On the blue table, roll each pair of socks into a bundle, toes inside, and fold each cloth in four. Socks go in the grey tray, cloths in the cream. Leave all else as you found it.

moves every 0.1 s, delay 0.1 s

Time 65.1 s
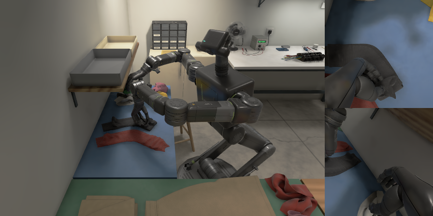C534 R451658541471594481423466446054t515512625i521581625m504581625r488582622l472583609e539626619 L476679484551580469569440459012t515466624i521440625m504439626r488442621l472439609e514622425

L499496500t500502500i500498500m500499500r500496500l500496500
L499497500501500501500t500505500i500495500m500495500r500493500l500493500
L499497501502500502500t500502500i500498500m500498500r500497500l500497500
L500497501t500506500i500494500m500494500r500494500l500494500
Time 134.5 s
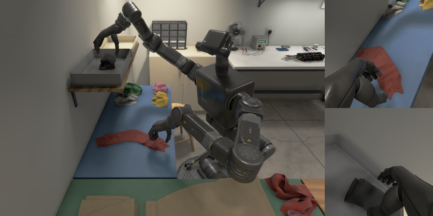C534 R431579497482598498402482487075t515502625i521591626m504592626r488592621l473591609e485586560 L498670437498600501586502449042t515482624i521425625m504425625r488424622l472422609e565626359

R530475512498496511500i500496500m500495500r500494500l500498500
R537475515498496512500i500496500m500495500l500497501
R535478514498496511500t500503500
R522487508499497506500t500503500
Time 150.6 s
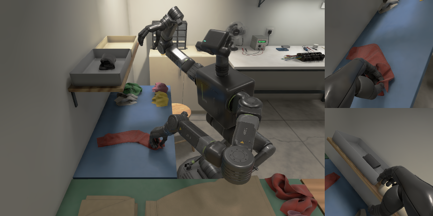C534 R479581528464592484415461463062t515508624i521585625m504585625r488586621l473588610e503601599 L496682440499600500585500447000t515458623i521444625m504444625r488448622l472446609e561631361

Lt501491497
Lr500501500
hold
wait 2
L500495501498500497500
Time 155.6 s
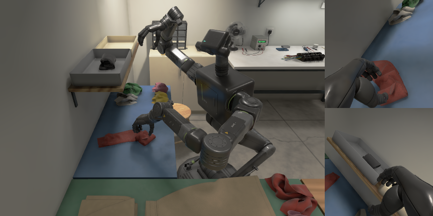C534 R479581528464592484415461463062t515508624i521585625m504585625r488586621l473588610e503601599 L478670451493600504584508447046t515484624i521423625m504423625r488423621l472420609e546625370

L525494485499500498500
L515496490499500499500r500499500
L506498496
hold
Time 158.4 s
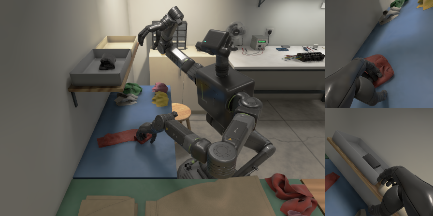C534 R479581528464592484415461463062t515508624i521585625m504585625r488586621l473588610e503601599 L480682449492600506577510437032t515477624i521430625m504431624r488431621l472428609e549631368

L499501502494500493500t500496500i500502500m500503501r500503500l500503500
L499501501494500493500i500504500l500502500
L499501501494500492500t500498501m500503501r500504500l500504500
L499502501495500493500t500497501i500503501m500504501
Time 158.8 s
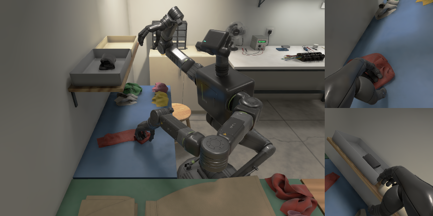C534 R479581528464592484415461463062t515508624i521585625m504585625r488586621l473588610e503601599 L479681450502600498577498436023t515472624i521434625m504434625r488434621l472432609e543628372

L500502501495500494500t500496500i500503501m500504501r500504500l500505500
L500502501495500494500t499495500i500503501m500504501r500503500
L500503500495500494500t500496499i500501500m501500500r500505501l500505500
L500503500495500494500t500492498i500503499m500501500r500505501l500505500
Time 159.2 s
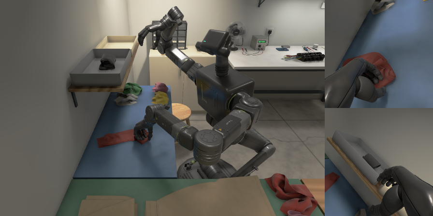C534 R479581528464592484415461463062t515508624i521585625m504585625r488586621l473588610e503601599 L478680451510599491576487437014t515468625i521439626m504440625r488439621l472437610e538625376

L500503500495500494500t500496500i500505500m500504500r500503500l500505500
L500502500495500494500i500503501m500503501r500506500l500506500
L501502501495500494500t500499501i500503501m500503501r500506500l500506500
Lt500496500i500504500m500503501l501506500
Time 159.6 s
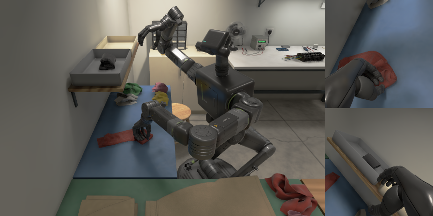C534 R479581528464592484415461463062t515508624i521585625m504585625r488586621l473588610e503601599 L477680451518597485575477438004t515463624i521444625m504444624r488444622l472443610e534623381

Lt500495500i500504500m500503501r500506500l501506500
L505499496499499499500t500495500i500504500m500503501
L508496495t500494500i500504500m500504501
L509494494499498498500t500494499i500505499m500504500
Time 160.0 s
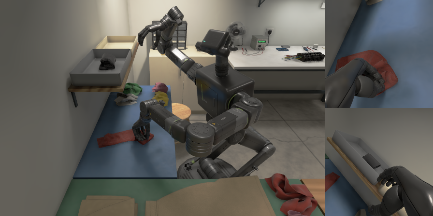C534 R479581528464592484415461463062t515508624i521585625m504585625r488586621l473588610e503601598 L478680451521596482575472439000t515460625i521449625m504449625r487451622l473450610e533622382

L508493494t500494499i500502499m500501500e504493496
L510494494499497498500t501491497i499506498m500502499e504490497
L512496493498496498500t501485495i499508497m500503498e505493496
L513497492498495497500t502481493i499509496m500504497
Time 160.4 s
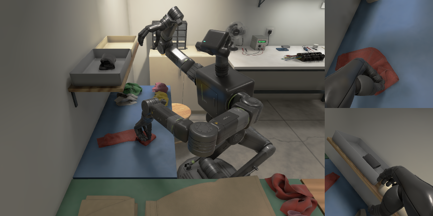C534 R479581528464592484415461463062t515508624i521585625m504585625r488586621l473588610e503601599 L481678449524595482576470442000t514459626i521450625m504451626r487453622l473451610e535619381

L513498492498495497500m501504498
L513498492498496497500m501504498
L512498493498496497500t502484494i498510496
L508498495
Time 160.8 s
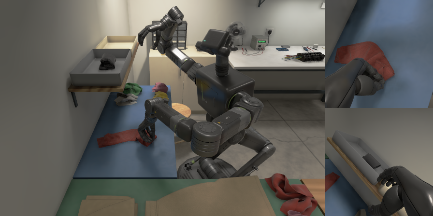C534 R479581528464592484415461463062t515508624i521585625m504585625r488586621l473588610e504601599 L487677446529594481578465448000t514456625i522449626m504451625r487453622l473451610e537618378

hold
Lt501496499i500504499m500500499r500498500l500499500
L501499500t501499499i500501499m500499500r500497500l500496500
Lt500500499
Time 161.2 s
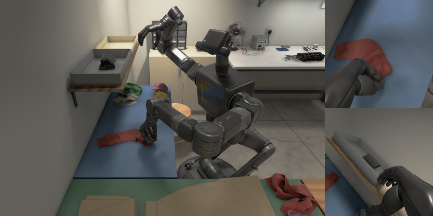C534 R479581528464592484415461463062t515508624i521585625m504585625r488586621l473588610e504601599 L489677445532593480579463451000t514457625i521448626m504450625r488452622l473451610e538617378

Li500501499
Lt500497499
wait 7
Lt501497499
hold
hold
hold
L500499500502501503500i500497501r500499500
L499498501504502505500t501498499i501494502m500499500r500498500l500499500
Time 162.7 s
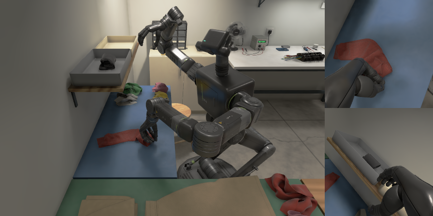C534 R479581528464592484415461463062t515508624i521585625m504585625r488586621l473588610e504601599 L489677445532593480579463451000t514460625i521451625m504450625r487450622l473447610e538617378

L499497501504502506500t501505499i501491501m500493500r500493500l500495500
L499498501504502506500t500502499i500494501m500497500r500497500l500497500
L499498502504502506500t500507500i500495499m500493500r500493500l500495499
L499498502504502506500t500502500i500494500m500498500r500498500
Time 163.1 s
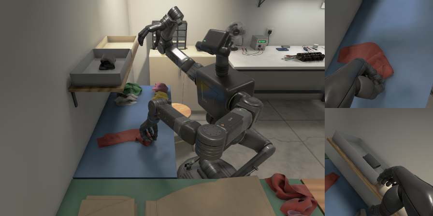C534 R479581528464592484415461463062t515508624i521585625m504585625r488586621l473588610e504601599 L488677445523596485580472446001t514462624i522446627m504445625r487445622l473444610e540619375

L499498501505502506500t500506500i500496498m500493500r500493500l500494500
L499498501505503505500t500501500i500497499m500498500r500498500l500497500
L499498501504503505500t501506500i499494499m500493500r500493500l500492500
L498498502504502506500t501502500i500496500m500497500r500498500l500496500
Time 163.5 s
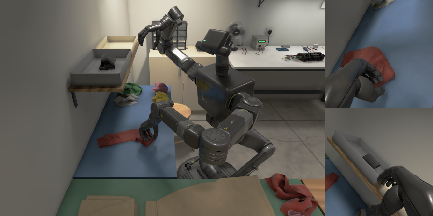C534 R479581528464592484415461463062t515508624i521585625m504585625r488586621l473588610e504601599 L486676446516598490580481443010t514466624i522442626m504441625r487440622l473439609e543621372

L498498501504502506500t501507500i500492500m500492500r500493500l500492500
L499498501505502506500t500503500i500497500m500498500r500498500l500498500
L499498501505502506500t500507500i500493500m500493500r500493500l500493500
L499498501504502506500t500503500i500498500m500498500r500497500l500498500
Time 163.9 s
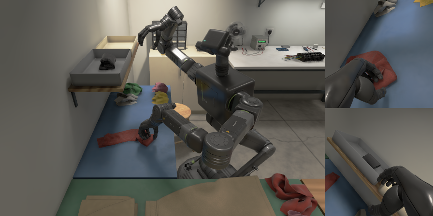C534 R479581528464592484415461463062t515508624i521585625m504585625r488586621l473588610e504601599 L485676448506600496579493439023t515472624i521434625m504434625r487434622l473432609e546624370

L499499501504502506500t500507500i500493500m500493500r500492500l500493500
L499500502504502506500t500509500i500491500m500491500r500491500l500491500
L500503501503502504500m500492500
L501507500502501502500e503504498
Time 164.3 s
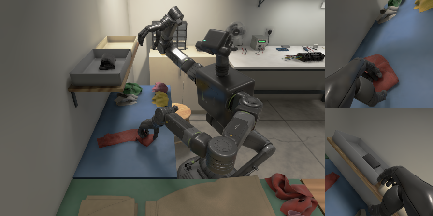C534 R479581528464592484415461463062t515508624i521585625m504585625r488586621l473588610e504601599 L484676448498600502577502436033t515477624i521429625m504429625r487428622l473427609e549627368

L501510499e502504498
L501510499501500501500e502506498
L502511499501500501500e502508499
L502510500501500502500e502507499
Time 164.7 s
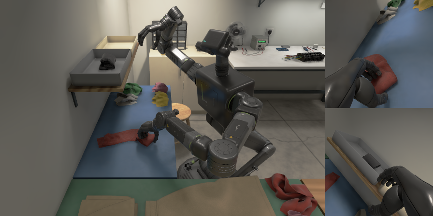C534 R479581528464592484415461463062t515508624i521585625m504585625r488586621l473588610e503601599 L483679449495600504576506435046t515483624i521423625m504423625r487422622l473420609e550629367

L502506500
hold
hold
hold
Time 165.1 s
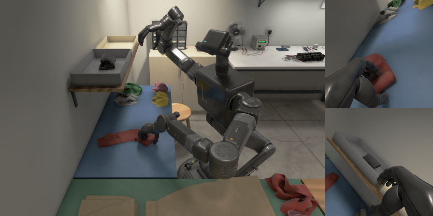C534 R479581528464592484415461463062t515508624i521585625m504585625r488586621l473588610e503601599 L483682449492600506576510436046t515484624i521423625m504423625r487422622l473420609e551631367

L501503499500500499500t500498501i500502501m500502501r500503500l500502500
L500503500t500496500i500501500m500500501r500505500l500505500
L500503500500500500500t500491499i500503500m500501500r500505500l500505500
Lt501489498i500505499m500502499r500505500l500505500
L501503500501500500500t501487498i500506499m500503499
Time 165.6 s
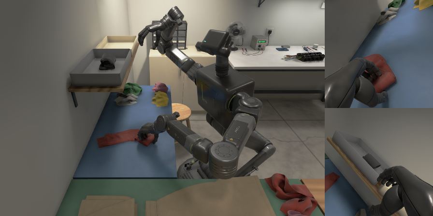C534 R479581528464592484415461463062t515508624i521585625m504585625r488586621l473588610e503601599 L483682449492599507576510436039t515478624i521425625m504425625r487426622l472425609e551631367

Lt501489498i500507499m500504500r500503500l500503500
L501502500500500500500i500507499m500504500r500503500
L500502500500500500500t500495499i500507499m500504500r500504500l500503500
Lt500496499m500503500l500503500
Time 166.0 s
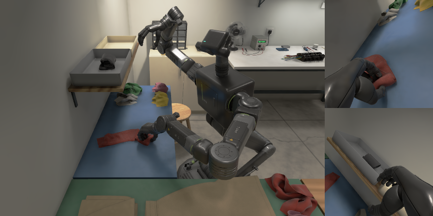C534 R479581528464592484415461463062t515508624i521585625m504585625r488586621l473588610e503601599 L482682450491599508576512436022t516467622i521430624m504429624r487430622l472428609e551632366

L501502500i499505500m500503500r500503500l500504500
L501502500t500496500i499505500m500503500r500503500
L501502500t500497500l500502500
Lt500497499i500505499m500503500r500503500l500502500
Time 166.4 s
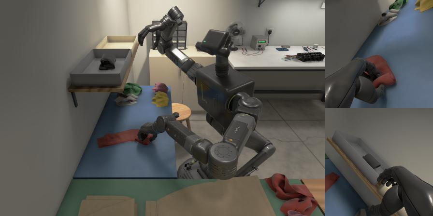C534 R479581528464592484415461463062t515508624i521585625m504585625r488586621l473588610e503601599 L482682450491599508576513436015t516463621i521434624m504433624r487434622l472432609e551632367

L501502499t500496499i500505499m500503500r500503500l500503500
L500502499
L500502500
Lt501497499i500505499m500502500r500502499l500502500
hold
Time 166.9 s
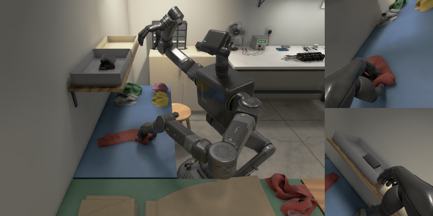C534 R479581528464592484415461463062t515508624i521585625m504585625r488586621l473588610e503601599 L481682450491599508576512436010t515461621i521436624m504436624r487437622l472435609e550632367

L501502499t501496499r500502500
hold
L501502499m500502500l500501500
hold
hold
Li500504499r500501500
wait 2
Lt500496499
hold
Li500505499
Lr500501500l500501500
L502501499498499498500t501495499m500502500
L503498498495498494500
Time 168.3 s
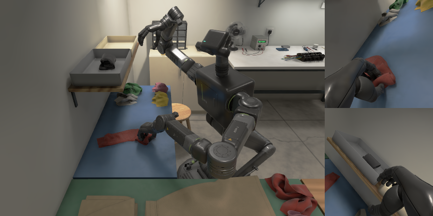C534 R479581528464592484415461463062t515508624i521585625m504585625r488586621l473588610e503601599 L481682450491599508576512436008t515461622i521438624m504437624r487439622l472438609e550632367

L503496498493498491500r500502499
L503495498493498491500i499505499l500501500
L504495498493498492500t501495498i499505499m500502499
L507495496494497492500t501494498r500501500
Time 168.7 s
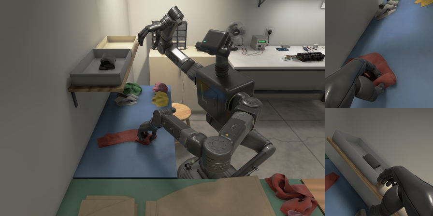C534 R479581528464592484415461463062t515508624i521585625m504585625r488586621l473588610e503601599 L482681449502600499578497438007t516461622i521438624m504438624r487440621l472439609e546628370

L509496494495497493500i500505499m500503500r500501500
L509497493495496493500
L509497494495496493500i500505499r500501500l500501500
L509497495495497493500t501493498i500506499r500502500
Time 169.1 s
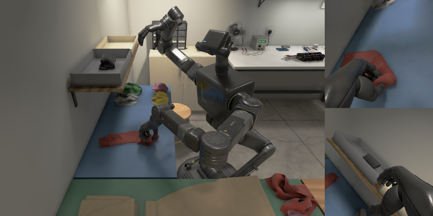C534 R479581528464592484415461463062t515508624i521585625m504585625r488586621l473588610e503601599 L486679447514599491580484443006t516460622i521439625m504439625r487441621l472439609e543624372

L509498495495497494500m500503499
L509497494495496494500l501501500
L506496496495497492500t501492498i499506498m500503499r500501500l501502500
L501494499494499491500m500503499r500501500
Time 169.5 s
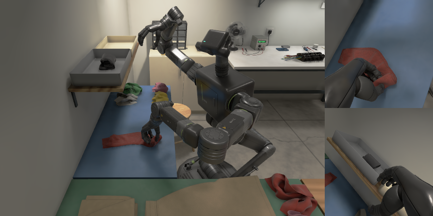C534 R479581528464592484415461463062t515508624i521585625m504585625r488586621l473588610e503601599 L490678444524596485581472449006t515461622i521440625m504440625r487443622l472441609e542621373

L497493502493500490500l500501500
L496492503493500490500t501491497i500506498m500503499r500502500l500501500
L495493504494500490500e483490521
L492496506494500490500m500503499e481492525
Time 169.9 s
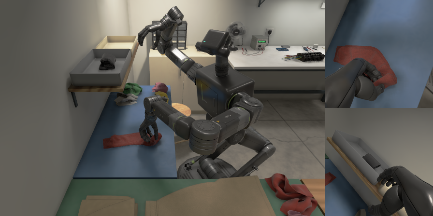C534 R479581528464592484415461463062t515508624i521585625m504585625r488586621l473588610e503601599 L489676445538589476576455453006t515461623i521440625m504440625r487444622l473442609e536617380

L489499507494500491500
L488501508493500490500
L489503508494500491500
L490506507496500494500i499506498
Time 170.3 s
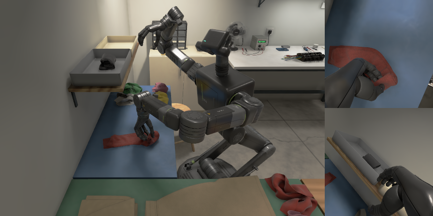C534 R479581528464592484415461463062t515508624i521585625m504585625r488586621l473588610e504601599 L484675448551580468568440458006t515461623i521441625m504440624r487445622l473443609e527615391

L491508505497500495500
L492509505497500495500
L494507504497500497500
Lm501503499
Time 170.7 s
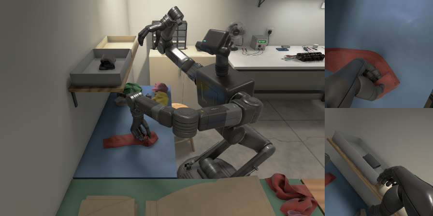C534 R479581528464592484415461463062t515508624i521585625m504585625r488586621l473588610e503601599 L480679450558574464562432461006t515461623i520441625m504440624r487445622l473443609e522618401

L500500500500500500500
L501499500
hold
hold
L501498500503500505500
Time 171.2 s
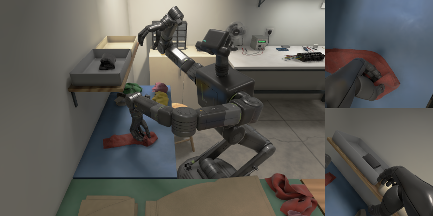C534 R479581528464592484415461463062t515508624i521585625m504585625r488586621l473588610e503601599 L480679451558573464562432461006t515461623i520441625m504441624r487445622l473443609e521618403

L501497500506500511500
L501497499508500513500t501494498i500505499m500502500r500499500l500499500
L501497499508500513500t500502500i501500500m500499500r500495500l500495500
L501497499508500512500t500507501i501498500m500498500r500493500l500493500e513499478
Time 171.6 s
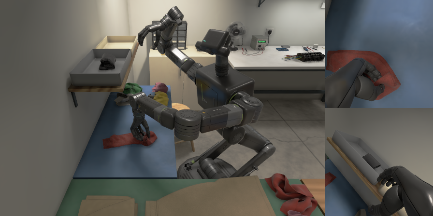C534 R479581528464592484415461463062t515508624i521585625m504585625r488586621l473588610e503601599 L479679451548582469570443457006t515461623i520440625m504440625r487445622l473443609e524618396

L501497500508500512500t500507501i500497500m500497500l500494500
L500497500508500512500t500509501i500495500m500495500r500494500l500494500
L499497501509500513500t500507501i500497501m500497501
L499498501509500513500t500506500i500495500m500496500r500495500l500495500
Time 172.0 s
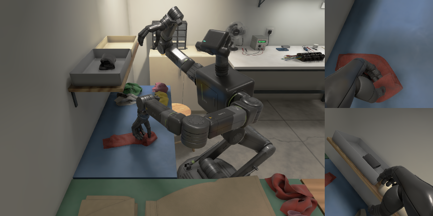C534 R479581528464592484415461463062t515508624i521585625m504585625r488586621l473588610e503601599 L478678452532593480578462451017t515469624i521437625m504437625r487437622l473435609e530618387

L499498501508500513500t500502500i500498500l500497500
L499498501508500513500t500503500i500495500m500495500r500495500l500495500
L499499501508500512500t500501500i500498500m500497500r500498500l500498500
L498499501507500510500t500503500i500496500m500496500r500497500l500496500
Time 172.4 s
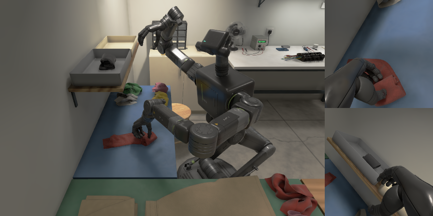C534 R479581528464592484415461463062t515508624i521585625m504585625r488586621l473588610e503601599 L477678453513599492584485447027t515474624i521433625m504433625r487432622l473430609e536622379

L497498502505500508500i500498500m500498500l500498500e507504493
L497498502505500508500t500503500i500497500m500498500r500497500l500497500
L497498502505500508500t500503500m500498500l500498500
L497499502505500507500
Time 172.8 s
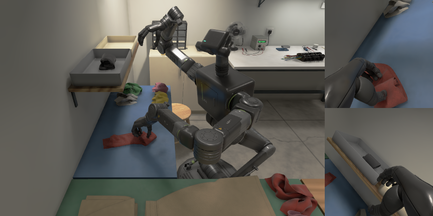C534 R479581528464592484415461463062t515508624i521585625m504585625r488586621l473588610e504601599 L474678454499600500585501447033t515477624i521429625m504429625r487429622l473427609e539624375

L497498502504500507500t500503500i500498500m500498500r500498500l500498500
L497492502502499504500t501504500i500497500m500497500r500497500l500497500
L498485502500498500500
L498482501499498498500t500504500i500496500m500496500r501496500l500496500
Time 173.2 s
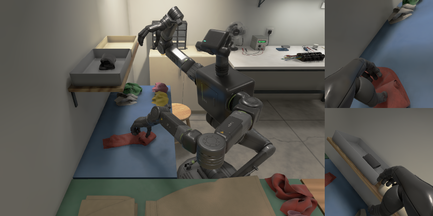C534 R479581528464592484415461463062t515508624i521585625m504585625r488586621l473588610e503601599 L472677455491599506584511447039t515481624i521427625m504427625r487426622l473424609e541627374

L499482500499498498500t500502500
L507486495499498498500t500502500i500497500m500497500r500496500l500497500e502487499
L515489490499498498500i500498500m500498500l500498500
L519491487t500502500i500498500m500498500l500498500
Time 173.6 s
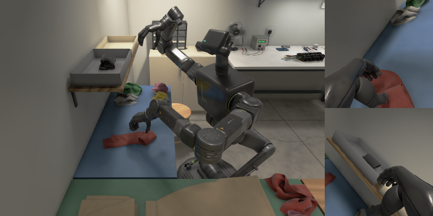C534 R479581528464592484415461463062t515508624i521585625m504585625r488586621l473588610e503601599 L473670455493600504586508450046t515484624i521423625m504423625r488422622l472420609e540622375

L519491488499499499500t500502500i500498500m500498500r500498500l500498500
L519492488499498499500t500502500i500498500l500498500
L517492489499498499500
L511494493
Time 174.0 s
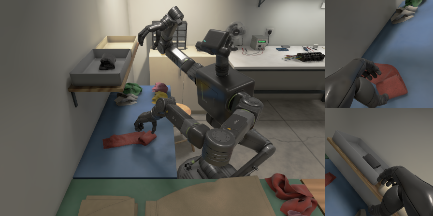C534 R479581528464592484415461463062t515508624i521585625m504585625r488586621l473588610e503601599 L481667450495600503588506452050t515486624i521420625m504420625r487420622l472418609e546619370

hold
hold
hold
L501508500501504501500
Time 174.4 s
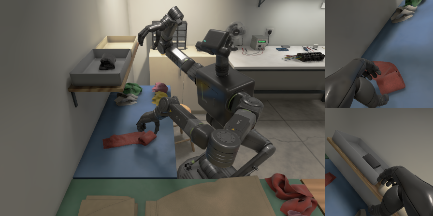C534 R479581528464592484415461463062t515508624i521585625m504585625r488586621l473588610e503601599 L483665448496600502588505453051t515486624i521420625m504420625r487419622l472417609e549619368

L500517500502508503500
L500522500503510504500
L500520500503509504500
L501516500501506502500
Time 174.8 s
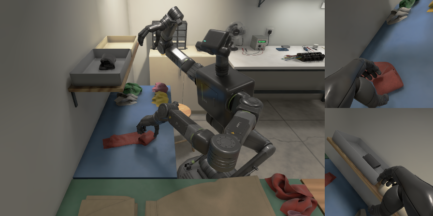C534 R479581528464592484415461463062t515508624i521585625m504585625r488586621l473588610e503601599 L482672449493600505583509444051t515486624i521420625m504420625r487419622l472417609e550624367

L501512500e500504500
L501511500e500503500
L501510500e500505500
L502511500e500507500
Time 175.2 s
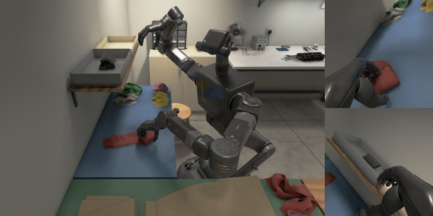C534 R479581528464592484415461463062t515508624i521585625m504585625r488586621l473588610e504601599 L482677449491599506579511440051t515486624i521420625m504420625r487419622l472417609e551627367

L501510499t500498500i500503500m500502500r500503500l500503500e500507500
L500506500501500501500t500495500i500502500m500501500r500506500l500506500e500505500
L500503501t500497500m500502500r500502500l500502500
L499502501501499501500t500499500m500500501r500505500l500504500
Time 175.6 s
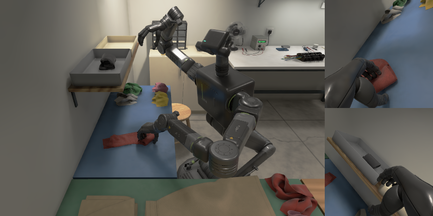C534 R479581528464592484415461463062t515508624i521585625m504585625r488586621l473588610e503601599 L482681449490599507579512440049t515485624i521421625m504421625r487421622l472420609e551630366

L499502501t500495499i500503500m500502500r500504500l500504500
L499502501501500500500t500498500i500502500r500502500l500502500
L499501501501500500500t500496500i500505500m500505500r500505500l500504500
L499501501500500500500t500497500i500505500r500504500
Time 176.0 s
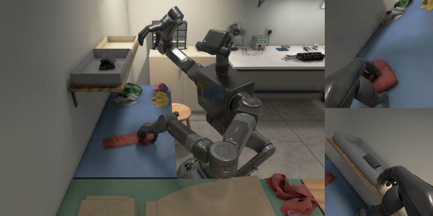C534 R479581528464592484415461463062t515508624i521585625m504585625r488586621l473588610e503601599 L481682450488599509579515441042t515481624i521424625m504424625r487426622l472424609e551631367

L499501501t500496500m500504501r500505500l500505500
L499501501t500496500i500504500m500504500
L499501501i500504500m500504500r500504500l500504500
L499501501499500499500t500496500i500504500m500504500
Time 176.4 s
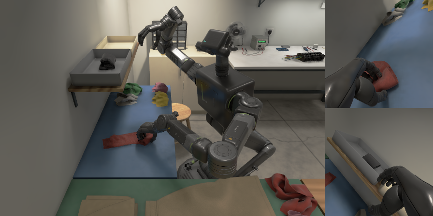C534 R479581528464592484415461463062t515508624i521585625m504585625r488586621l473588610e503601599 L480681450488599509579515441034t515478624i521428625m504429625r487430622l472428609e550631367

L500501501499500498500t500496500i500504500m500504501r500505500l500505500
L499501501497500496500t500496500i500504500
L499501501496500494500t500496500i500504500m500504500r500506500l500505500
L499501501495500493500t500496500i500504500m500505500
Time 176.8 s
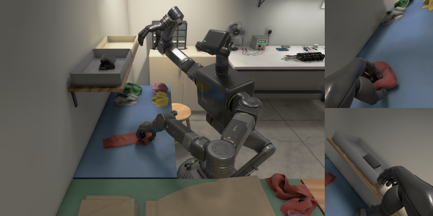C534 R479581528464592484415461463062t515508624i521585625m504585625r488586621l473588610e503601599 L479681451489599508579514441026t515474624i521433625m504433625r487434622l472433609e548630368

L500501501495500493500t500495500i500504500r500506500l500505500
L500501500495500493500t500495500i500504500m500504500
L500501500494500493500t500495500i500504500m500504500r500506500l501506500
L499501501494500493500t500494499i500504500m500504500r500506499l501506500
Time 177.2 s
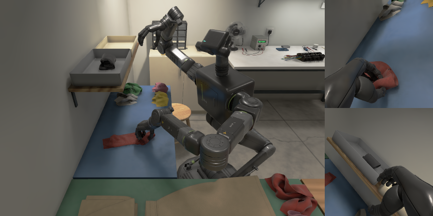C534 R479581528464592484415461463062t515508624i521585625m504585625r488586621l473588610e503601599 L479681452498600502580503440018t515470625i521437625m504438625r487440622l472438609e543626372

L499501501495500493500t500494499i500505500m500504500r500506499l500506500
L500501500495500493500t500493499i500505500m500504500r500506500l500506500
L502500500495499493500i500505500m500504501r500505500l500505500
L505496500495496492500t500499500i500506500m500504501r501506500l500505500
